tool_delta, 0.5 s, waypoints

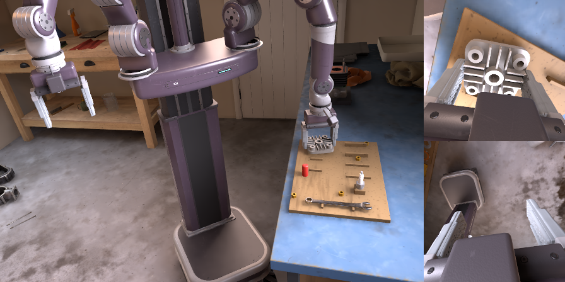R -395 341 762, 0 100 0, -93 0 -37, 94. L 286 670 1023, 0 100 0, 100 0 -1, 86. Base. Camera 706, -7 51 86, 99 13 0

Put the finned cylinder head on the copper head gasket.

R501499500 L511504450500500501490 B500500500
